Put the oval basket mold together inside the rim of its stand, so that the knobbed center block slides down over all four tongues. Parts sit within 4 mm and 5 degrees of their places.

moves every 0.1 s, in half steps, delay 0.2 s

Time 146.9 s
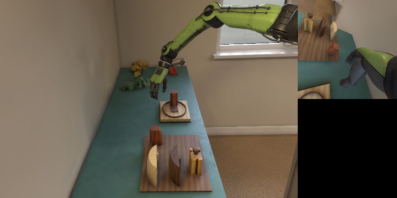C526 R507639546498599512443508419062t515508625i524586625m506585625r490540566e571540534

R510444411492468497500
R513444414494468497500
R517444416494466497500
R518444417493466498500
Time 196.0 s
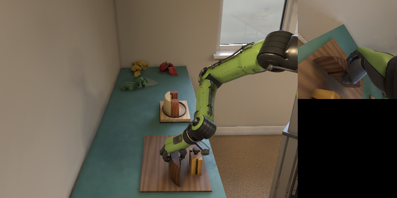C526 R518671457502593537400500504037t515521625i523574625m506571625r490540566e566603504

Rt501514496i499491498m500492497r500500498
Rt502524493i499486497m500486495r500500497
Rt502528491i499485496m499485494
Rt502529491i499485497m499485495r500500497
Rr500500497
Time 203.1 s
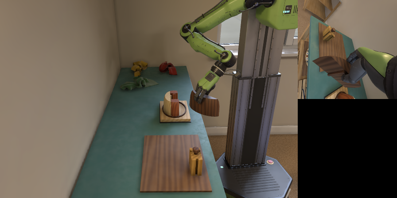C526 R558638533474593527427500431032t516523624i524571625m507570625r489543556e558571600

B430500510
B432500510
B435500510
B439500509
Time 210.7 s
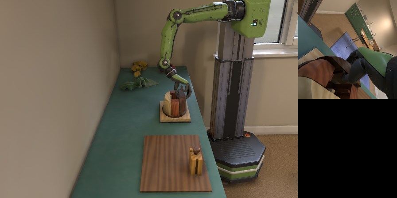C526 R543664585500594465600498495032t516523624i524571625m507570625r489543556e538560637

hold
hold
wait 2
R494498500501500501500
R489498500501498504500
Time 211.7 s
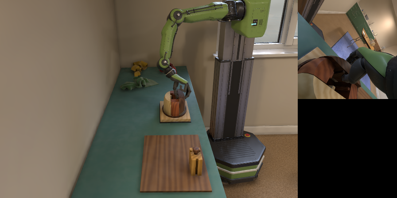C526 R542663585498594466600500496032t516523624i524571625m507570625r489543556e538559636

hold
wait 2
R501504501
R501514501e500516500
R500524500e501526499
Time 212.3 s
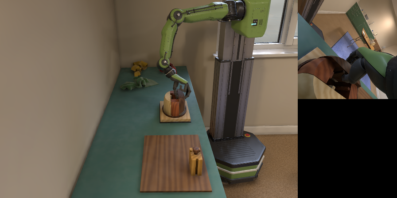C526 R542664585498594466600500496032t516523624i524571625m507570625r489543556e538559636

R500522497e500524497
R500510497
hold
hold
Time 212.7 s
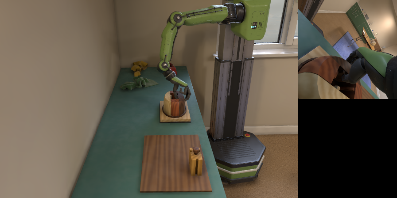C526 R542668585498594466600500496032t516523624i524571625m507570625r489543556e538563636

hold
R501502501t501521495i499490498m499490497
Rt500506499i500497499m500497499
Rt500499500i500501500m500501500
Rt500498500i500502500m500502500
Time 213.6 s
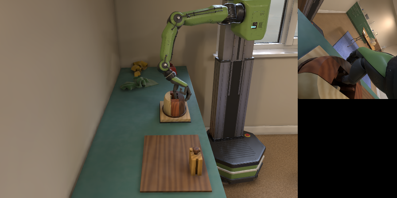C526 R542668585498594466600501496041t515518625i524575625m507573625r489543556e538563636

Rt500497500i500503500
Rr500499505
Rr500500504
hold
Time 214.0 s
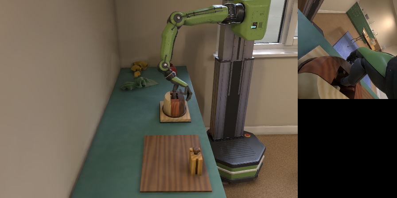C526 R542668585498594466600501496052t515513625i524580625m507580625r490540563e538563636

hold
R500498500
R500490500e500490500
R500472500e500474500
R501456501e500460500
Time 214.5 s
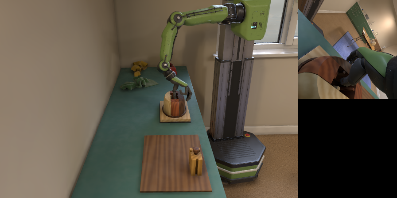C526 R542667585498594466600500496052t515513625i524580625m507580625r490540566e538563636

R501448501e501454499
R501448501e500454497
R501452501e500456500
R501464501e499462501
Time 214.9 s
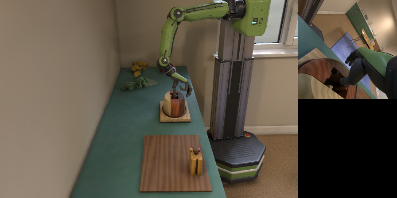C526 R542658585499594466600500496052t515513625i524580625m507580625r490540566e538553636

hold
hold
hold
hold
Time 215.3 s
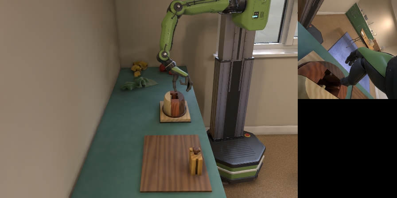C526 R542652585498594466600501496052t515513625i524580625m507580625r490540566e538548636

hold
hold
B505500499
B515500496
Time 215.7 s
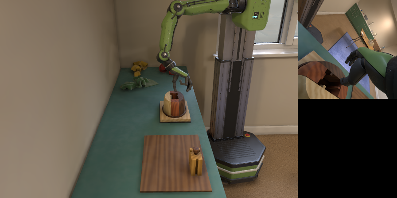C526 R542652585498594466600500496052t515513625i524580625m507580625r490540566e538548636

B527500493
B537500491
B547500488
B555499485
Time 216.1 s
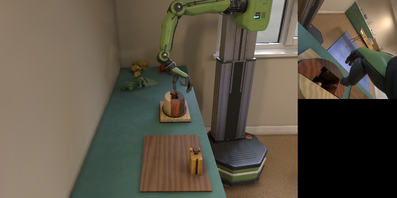C526 R542652577498594466600500494052t515513625i524580625m507580625r490540566e539548628

B560499483
B564499484
B566499484
B566499484
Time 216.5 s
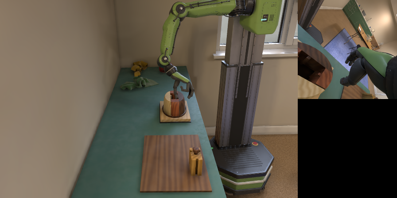C526 R540652558496594466599500490052t515513625i524580625m507580625r490540566e540548608

B563499484
B559499485
R500498503 B553499487
B544499490
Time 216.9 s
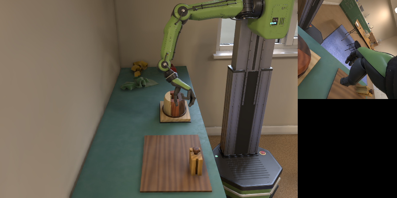C526 R538652536494594467599500485052t515513625i524580625m507580625r490540566e540548587

B534500492
B524500495
B512500497
hold
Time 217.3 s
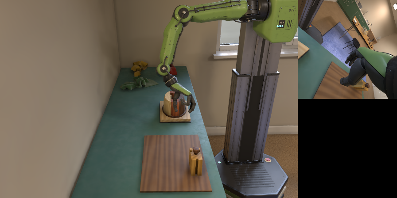C526 R536653523494594467598500482052t515513625i524580625m507580625r490540566e539548575

hold
hold
hold
hold
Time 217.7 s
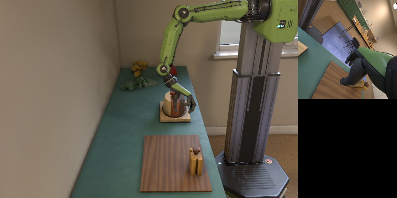C526 R536652524494594466598500482052t515513625i524580625m507580625r490540566e539548574

hold
hold
R501498499500502500500t500501500i500499500
R500492486503508497500t500504500i500498500m500499500
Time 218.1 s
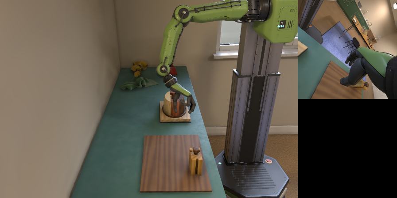C526 R536652523494594467598500482052t515513625i524580625m507580625r490540566e539548574

R501486469506516497500t501514498i499493499m499494499r500500498
R502480455507524496500t500505499i500498500m500498500r500499500
R503472445509530495500t499498500r500500501
R503468442510534493500t499494501m500501501r500500501
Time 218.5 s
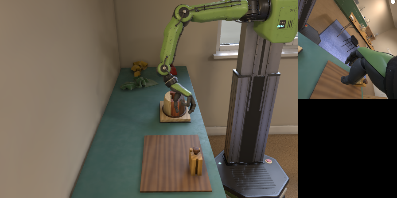C526 R536650518492595471596499471038t516522624i523575625m506576624r490540565e540547572

R503468442510534493500
R503466442507534493500
R503466442507534493500
R503466442507534496500
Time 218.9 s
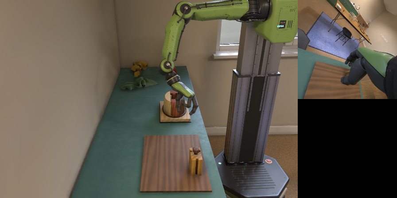C526 R536643505491598480585497448046t515517624i524577625m506578625r490540566e540543568

R505464444507534496500
R506464445506534495500
R506464448506534495500
R503466448506534495500
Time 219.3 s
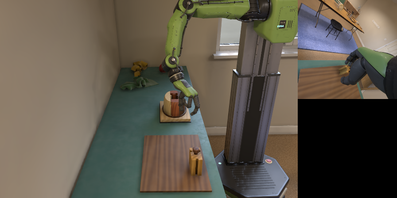C526 R537635494491599488569498428046t515516625i524577625m506578625r490540566e542537562

R505466449504534496500
R505466449504534496500
R506466451504534496500
R506470451504536496500
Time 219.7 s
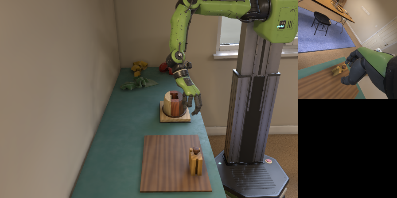C526 R538628483492600495548500413046t515516625i524577625m506578625r490540566e544531556

R503472451504536496500
R503472451502534496500
R505472449502534496500
R506472448500534494500
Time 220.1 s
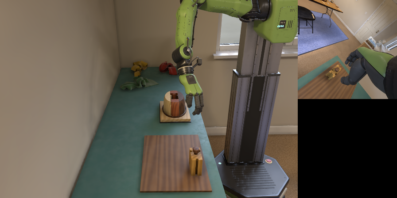C526 R539622472494600500524501403046t515516625i524577625m506578625r490540566e549525547

R509474448499534493500
R510478455497528494500
R507484466497520497500
R503492483499510499500
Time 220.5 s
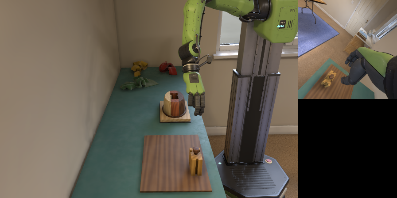C526 R541616461499600501500501400046t515516625i524577625m506578625r490540566e556521538

hold
hold
R501500501
hold
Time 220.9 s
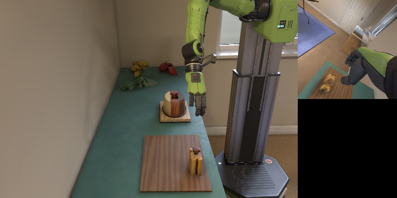C526 R541615459500600500496500400046t515516625i524577625m506578625r490540566e557520536

R501504499
R500516500e500516500
R500528500e499530501
R500540500e500540500
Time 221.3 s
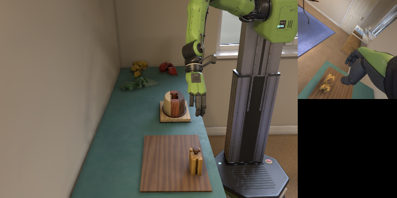C526 R541617459499600500496500400046t515516625i524577625m506578625r490540566e557521536

R499546499e503544497
R500556500e503548494
R501552499e503546494
R501550499e502546496
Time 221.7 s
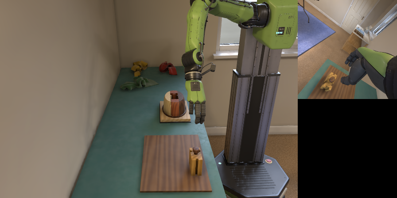C526 R541627459499600500495500400046t515516625i524577625m506578625r490540566e557531536

R499546499e500544500
R499548499e500544500
R500546500e500544500
R501546499e500544500
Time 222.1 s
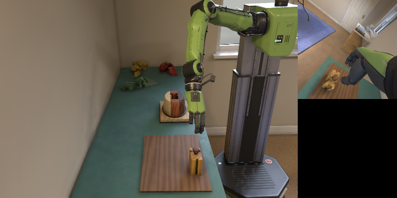C526 R541637459499600501495501400046t515516625i524577625m506578625r490540566e557541535

R500546497e500544500
R499548499e501544499
R500548500e500544500
R500544500e499544501
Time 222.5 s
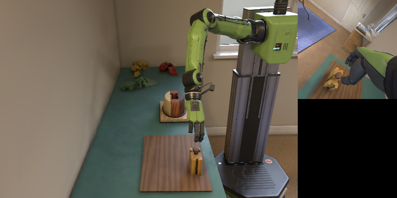C526 R541647459499600501495501400046t515516625i524577625m506578625r490540566e557551535

R500544497e500544500
R499546499e501544499
R500542500e499544501
R500532500e497540506
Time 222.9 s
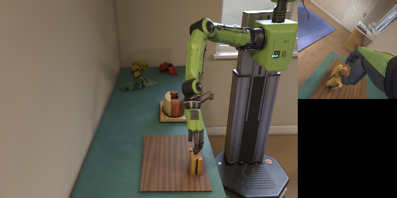C526 R541657459499600501495501400046t515516625i524577625m506578625r490540566e557561535

R501520499e498526504
hold
hold
hold
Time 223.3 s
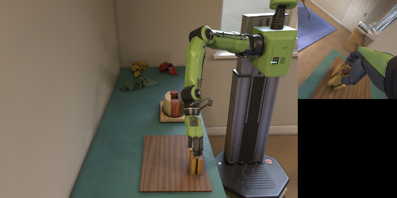C526 R541662459500600500496500400046t515516625i524577625m506578625r490540566e557567536

hold
hold
Rt500506500i500495500m500495500
hold
Rt500506500i500495500m500495500
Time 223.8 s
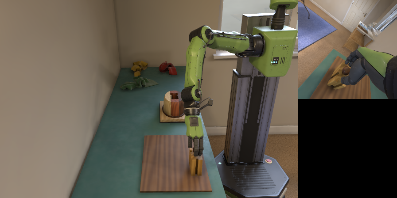C526 R541662459500600500496500400043t515518625i524576625m506576625r490540566e557567536

Rt500505500i500495500m500495500
Rt500504500i500495500m500495500
Rt500504500i500495500m500495500
Rt500505500i500495500m500495500
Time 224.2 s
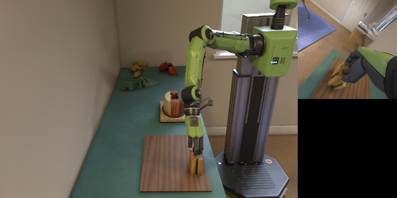C526 R541662459500600500496500400029t515525625i524569625m506569625r490540566e557567536

Rt500505500i500495500m500495500
Rt500505500i500495500m500499500
Rt500501499i500499500m500498499
Rt500507498i499498499m500496498r500500499
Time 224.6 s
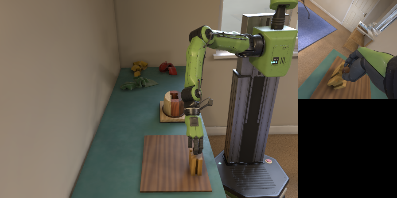C526 R541662459500600500496500400022t515528625i524564626m506566626r490540566e557567536

Rt501512496i499495498m500493497r500500497
Rt501516496i499493498m500492497
Rt501515496r500500497
Rr500500497
R500500500
Rr500500497
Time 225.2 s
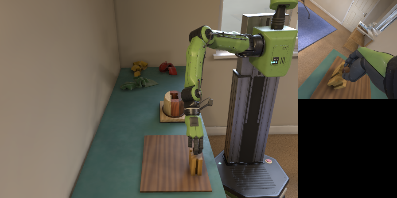C526 R541662459500600500496500400019t515530624i524563625m506565625r490540562e557567536

hold
Rr500501497
R500496500
R500488500e500488500
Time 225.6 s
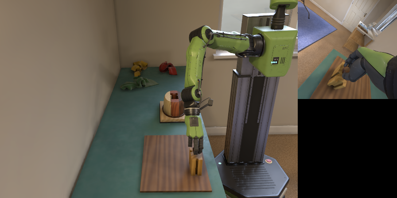C526 R541662459500600500496500400019t515530624i524563625m506565625r490540559e557567536

R500474500r500501498e500474500
R501460501e500462500
R501448501e498456504
R501440501e497452506
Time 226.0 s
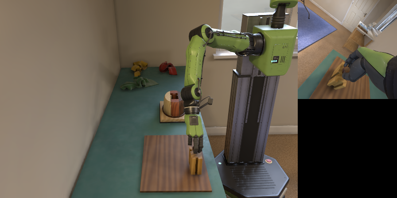C526 R541658459500600500496500400019t515530624i524563625m506565625r490542557e557562536

R500444500e498452504
R501450501e499454501
R501450501e499454501
R501452501e500456500
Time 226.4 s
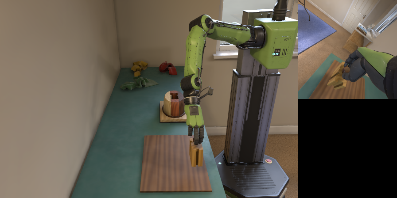C526 R541647459501600499496499400019t515530624i524563625m506565625r490542556e557551537

R501452501e500456500
R503450503e500456500
R501452501e500456500
R501452501e500456500
